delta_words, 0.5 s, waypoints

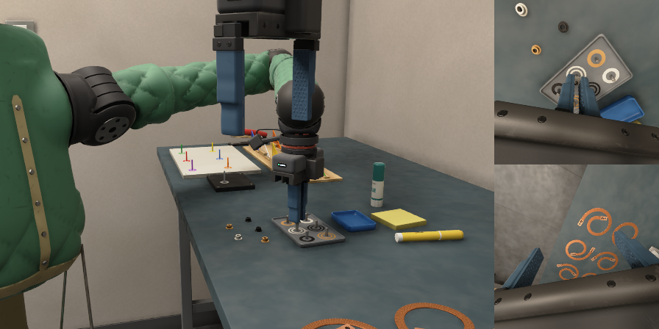R 23 61 460, 0 100 0, 60 0 80, 110. L 93 298 827, 0 100 0, 60 0 80, 9. Camera 1135, 0 24 97, 100 0 0

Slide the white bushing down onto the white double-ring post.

R left 1 away 1 L down 3 tipaway 0 close 8
